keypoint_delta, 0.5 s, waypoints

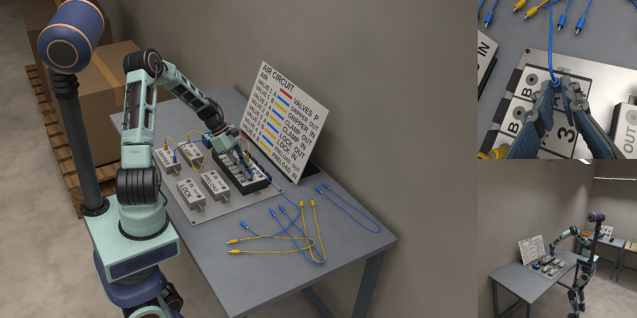R 41 1088 1333, 53 78 -34, -53 -1 -85, 13. Base. Camera 1161, 0 61 79, 100 -1 0

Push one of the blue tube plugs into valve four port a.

R498495501505500511493500491
